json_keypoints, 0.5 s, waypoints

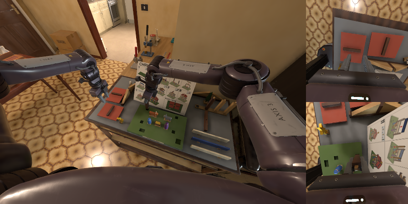R 551 83 144, 7 25 -97, 97 -26 0, 20. L 544 361 143, 0 -1 -100, 99 -17 0, 36. Base. Head 4 52. Camera 132 9 673, 61 4 -79, 7 -100 0
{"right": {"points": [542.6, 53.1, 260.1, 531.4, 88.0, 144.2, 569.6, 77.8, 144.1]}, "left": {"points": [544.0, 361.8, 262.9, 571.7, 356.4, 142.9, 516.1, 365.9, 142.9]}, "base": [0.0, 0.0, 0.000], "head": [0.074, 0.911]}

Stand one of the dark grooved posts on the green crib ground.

{"right": {"points": [543.0, 52.7, 254.1, 541.2, 85.6, 138.3, 561.0, 80.3, 138.3]}, "left": {"points": [544.0, 360.9, 263.1, 571.6, 355.7, 143.0, 516.1, 365.2, 143.1]}}
